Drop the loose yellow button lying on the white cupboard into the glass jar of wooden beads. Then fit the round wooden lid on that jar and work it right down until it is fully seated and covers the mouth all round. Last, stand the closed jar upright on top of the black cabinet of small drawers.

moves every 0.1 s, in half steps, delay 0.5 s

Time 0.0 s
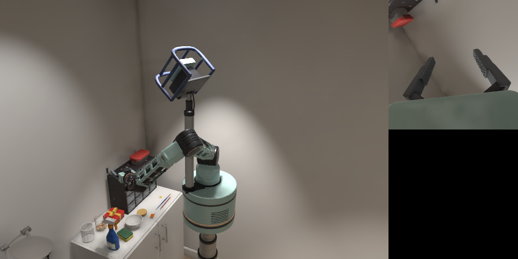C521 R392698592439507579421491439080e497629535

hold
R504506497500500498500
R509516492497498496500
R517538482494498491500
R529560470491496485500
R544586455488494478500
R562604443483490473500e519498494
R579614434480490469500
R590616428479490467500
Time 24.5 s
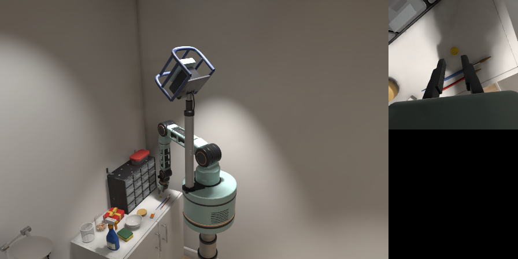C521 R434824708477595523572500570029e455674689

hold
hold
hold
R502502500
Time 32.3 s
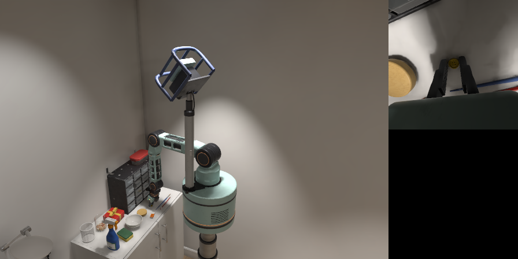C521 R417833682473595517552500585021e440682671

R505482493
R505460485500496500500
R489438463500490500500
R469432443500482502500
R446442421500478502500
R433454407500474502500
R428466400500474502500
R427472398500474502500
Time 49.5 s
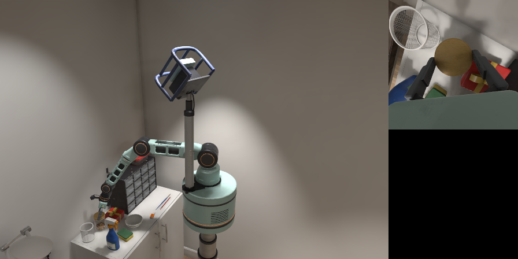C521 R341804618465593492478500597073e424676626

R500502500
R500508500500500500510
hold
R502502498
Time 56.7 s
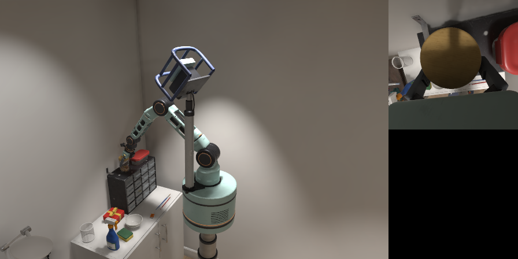C521 R373739684460590519542500591073e456616644

R502510498
R500508500
R502508500
R502510500
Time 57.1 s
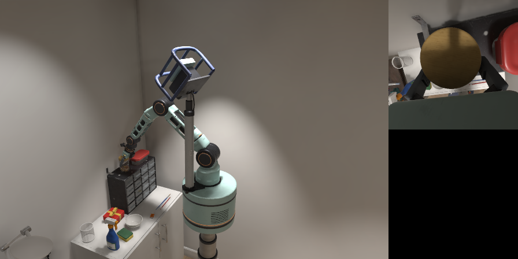C521 R373739684460590519542500591073e456616644

R502510500
R500510500
R502498500
hold
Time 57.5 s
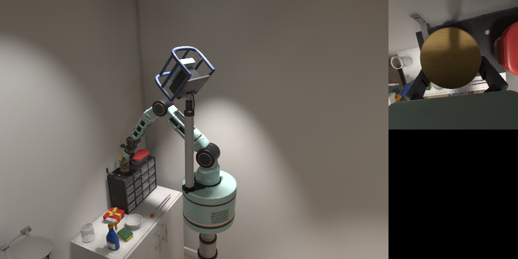C521 R373741684460590519542500591073e455617645

hold
hold
hold
R500498500
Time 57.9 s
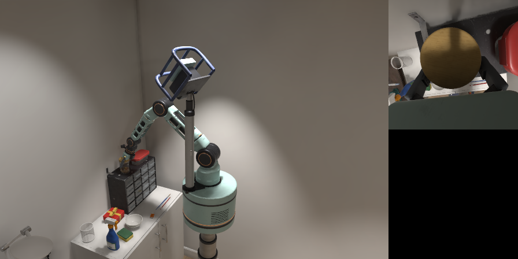C521 R374742684460590518542500591073e455618646

hold
hold
hold
hold
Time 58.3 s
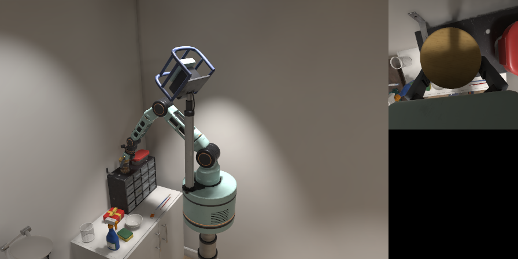C521 R374742684460590519542500591073e455618645

hold
R500498500500500502510
hold
hold
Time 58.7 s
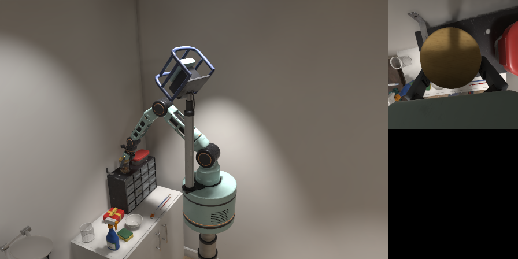C521 R374742684460590519542500591073e455618645

hold
R502488498
R504466497
R509442496
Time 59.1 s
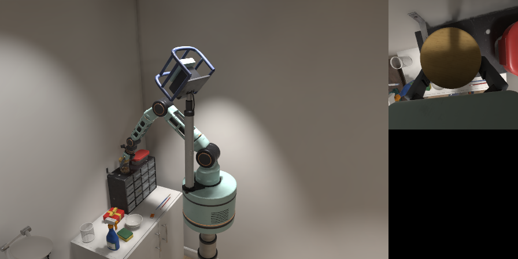C521 R374742684460590519542500591079e455617645

R517424493
R533416483
R554416473
R565428467
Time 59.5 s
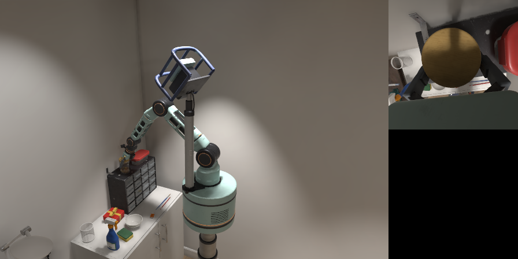C521 R374740684460590519542500591080e456616645

R561446470
R543468479
R520486490
hold
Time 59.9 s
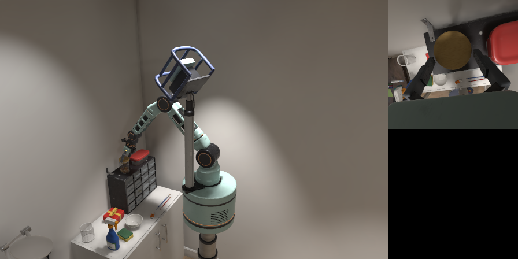C521 R379725681459589519542500591080e466606640

hold
hold
hold
hold
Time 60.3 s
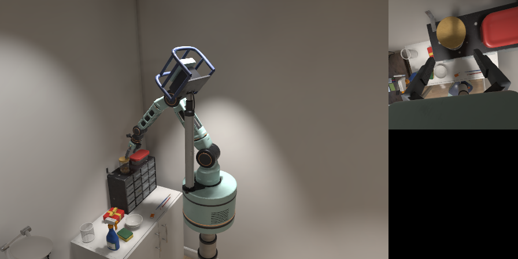C521 R388718677459589519542500591080e475599636

hold
hold
hold
hold
hold
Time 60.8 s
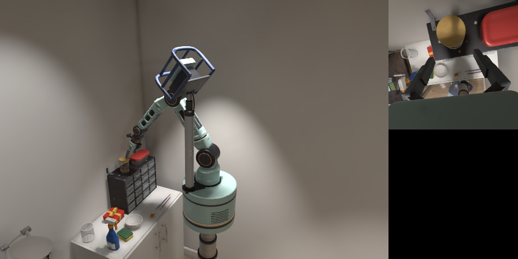C521 R388718677460590519542500591080e475599636

hold
hold
hold
hold
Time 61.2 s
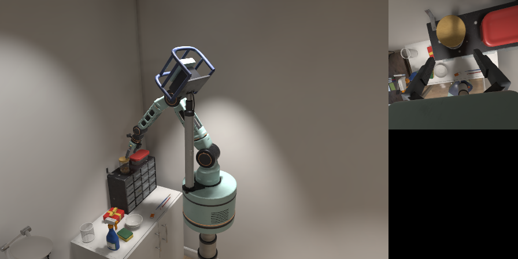C521 R388718677460590519542500591080e475599636

hold
hold
hold
hold
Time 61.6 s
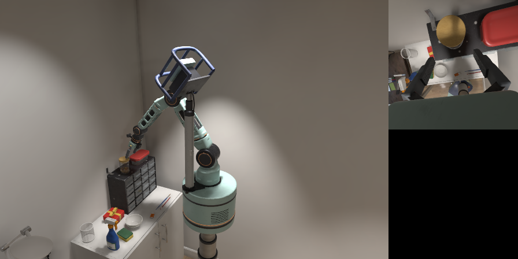C521 R388718677460590519542500591080e475599636

done
